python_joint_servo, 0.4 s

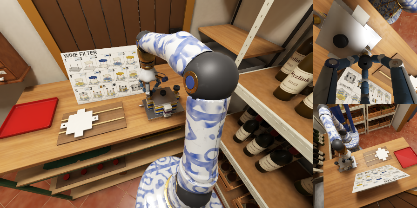R joints 18 15 28 91 -8 76 -90, 496 32 149, -1 0 -100, -19 98 0, 35, tips 0 -25 145, 22 13 145, -22 13 146. Torso joints 421. Base. Camera 16 129 594, 65 -18 -74, -27 -96 0
arm.servo_j([0.317, 0.269, 0.484, 1.588, -0.132, 1.323, -1.579])
arm.gripper.move(0.035)
arm.move_thumb(0.000, -0.025, 0.145)
arm.move_index(0.022, 0.013, 0.145)
arm.move_middle(-0.022, 0.013, 0.146)
torso.move(0.421)
base.move(0.000, 0.000, 0.000)

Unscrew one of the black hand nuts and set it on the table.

arm.servo_j([0.204, 0.259, 0.344, 1.587, -0.094, 1.321, -0.664])
arm.gripper.move(0.009)
arm.move_thumb(0.000, -0.010, 0.140)
arm.move_index(0.004, 0.002, 0.137)
arm.move_middle(-0.003, 0.002, 0.137)
